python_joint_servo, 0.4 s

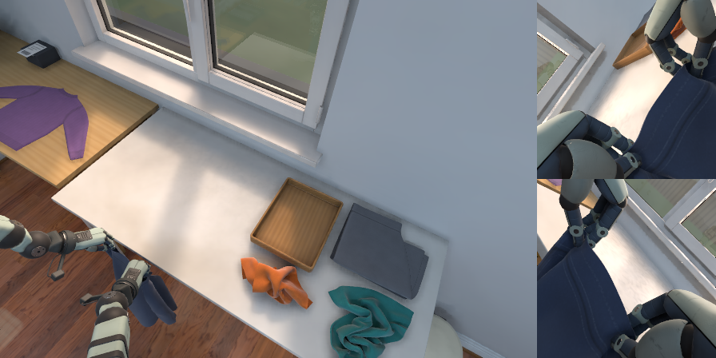R joints 74 30 64 84 6 26 -71, 574 -68 81, 14 19 -97, 92 34 19, 0, tips 15 43 100, 19 50 106, 7 47 105, -11 42 102. L joints 102 -9 4 85 -11 29 -18, 583 58 100, 17 -8 -98, -89 41 -19, 0, tips 16 -45 100, 19 -50 107, 3 -39 102, -11 -39 102. Torso joints 843. Base. Camera 457 -521 1028, 54 25 -80, 50 -86 7
right.servo_j([1.294, 0.525, 1.123, 1.471, 0.107, 0.461, -1.239])
right.gripper.move(0.000)
right.move_thumb(0.015, 0.043, 0.100)
right.move_index(0.019, 0.050, 0.106)
right.move_middle(0.007, 0.047, 0.105)
right.move_ring(-0.011, 0.042, 0.102)
left.servo_j([1.781, -0.150, 0.073, 1.484, -0.198, 0.510, -0.312])
left.gripper.move(0.000)
left.move_thumb(0.016, -0.045, 0.100)
left.move_index(0.019, -0.050, 0.107)
left.move_middle(0.003, -0.039, 0.102)
left.move_ring(-0.011, -0.039, 0.102)
torso.move(0.843)
base.move(0.000, 0.000, 0.000)

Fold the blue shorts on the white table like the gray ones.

right.servo_j([1.295, 0.527, 1.124, 1.473, 0.109, 0.461, -1.236])
right.move_thumb(0.019, 0.070, 0.079)
right.move_index(0.016, 0.023, 0.091)
right.move_middle(0.004, 0.034, 0.098)
left.servo_j([1.783, -0.150, 0.073, 1.486, -0.197, 0.510, -0.311])
left.move_thumb(0.020, -0.074, 0.078)
left.move_index(0.015, -0.019, 0.091)
left.move_middle(0.004, -0.033, 0.099)
